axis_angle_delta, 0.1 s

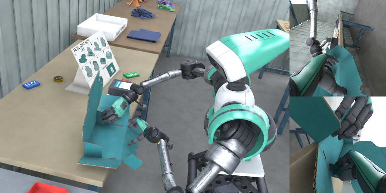R 597 -117 831, 74 10 -67, -13 99 0, 0, tips 16 40 125, 23 53 126, 4 53 124, -12 51 121, -27 50 110. L 451 -66 815, 68 -14 -71, -12 94 -31, 85, tips 13 3 124, 21 -97 126, 4 -97 126, -12 -97 122, -28 -98 106. Base. Camera 306 1053 1683, 8 -86 -50, -98 -17 12

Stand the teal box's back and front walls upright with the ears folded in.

right position: 0.0 0.0 -0.2; rotation: 0.31 -0.95 0.01 1.9; thumb: 0.1 1.8 -0.6; index: -0.3 -1.4 -0.6; middle: 0.0 -0.2 -0.2; ring: 0.0 -0.2 -0.1; little: 0.2 -0.2 -0.1
left position: 0.0 0.0 -0.1; rotation: -0.92 0.18 -0.35 0.2; gripper: 8.6; thumb: 0.2 0.0 0.1; middle: 0.0 0.0 0.0; ring: 0.0 0.1 0.0; little: 0.0 0.0 0.0
base: 0.0 0.0 0.0
